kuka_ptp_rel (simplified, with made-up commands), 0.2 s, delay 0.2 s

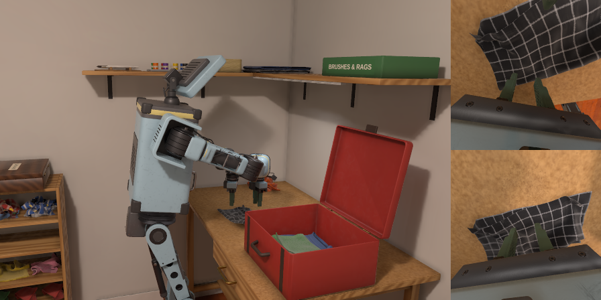R joints 74 0 -88 65 -112 83 59, 455 45 87, -1 -1 -100, 13 -99 1, 36. L joints 64 33 -86 111 59 -87 56, 339 113 76, 0 0 -100, -39 -92 1, 36. Torso joints 517. Base. Camera -249 -1739 767, 28 94 -21, 96 -28 2

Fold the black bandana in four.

R: PTP_REL {A1 -0.69, A2 -1.54, A3 0.33, A4 -0.54, A5 -1.03, A6 0.47, A7 8.20}
L: PTP_REL {A1 -1.38, A2 -1.01, A3 0.28, A4 0.82, A5 -1.41, A6 -1.01, A7 6.02}
